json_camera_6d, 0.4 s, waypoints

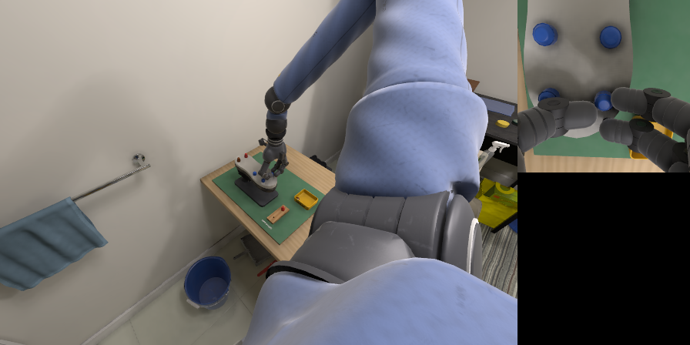R 63 10 967, 0 72 70, 75 -46 47, 6, tips 0 -17 159, 15 16 161, -15 7 160. Base. Head -50 44. Camera 847, 0 -72 -70
{"arm": {"position": [0.063, 0.010, 0.967], "rotation": [-0.660, -0.526, 0.536, 0.751, -0.460, 0.474], "gripper": 0.006, "thumb": [0.000, -0.017, 0.159], "index": [0.015, 0.016, 0.161], "middle": [-0.015, 0.007, 0.160]}, "base": [0.000, 0.000, 0.000], "head": [-0.868, 0.767]}

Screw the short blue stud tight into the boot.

{"arm": {"position": [0.058, 0.012, 0.966], "rotation": [0.079, -0.697, 0.713, 0.997, 0.057, -0.054], "gripper": 0.000, "thumb": [0.000, -0.006, 0.152], "index": [0.015, 0.005, 0.155], "middle": [-0.015, -0.001, 0.155]}, "base": [0.000, 0.000, 0.000], "head": [-0.868, 0.767]}
